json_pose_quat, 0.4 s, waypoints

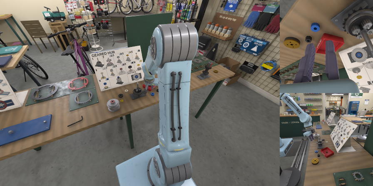R 511 -136 124, 21 -11 -97, 48 88 0, 20. Camera 14 152 640, 64 -29 -71, -41 -91 0
{"arm": {"position": [0.511, -0.136, 0.124], "rotation": [0.117, 0.247, 0.961, -0.029], "gripper": 0.020}}

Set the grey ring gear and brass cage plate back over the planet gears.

{"arm": {"position": [0.525, -0.271, 0.079], "rotation": [0.016, 0.030, 0.999, 0.003]}}
